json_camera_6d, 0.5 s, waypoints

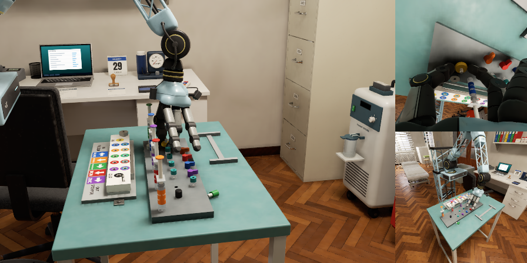R -92 25 1184, -12 97 21, 50 24 -83, 28, tips 0 -27 176, 30 125 157, 0 25 178, -30 123 159. Camera 466, -1 -94 -34
{"arm": {"position": [-0.092, 0.025, 1.184], "rotation": [0.856, -0.010, 0.517, 0.504, 0.238, -0.830], "gripper": 0.028, "thumb": [0.000, -0.027, 0.176], "index": [0.030, 0.125, 0.157], "middle": [0.000, 0.025, 0.178], "ring": [-0.030, 0.123, 0.159]}}

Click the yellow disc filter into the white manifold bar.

{"arm": {"position": [-0.092, 0.015, 1.181], "rotation": [0.856, -0.010, 0.517, 0.504, 0.238, -0.830], "gripper": 0.011, "thumb": [0.000, -0.022, 0.175], "index": [0.030, 0.118, 0.163], "middle": [0.000, 0.019, 0.176], "ring": [-0.030, 0.117, 0.163]}}
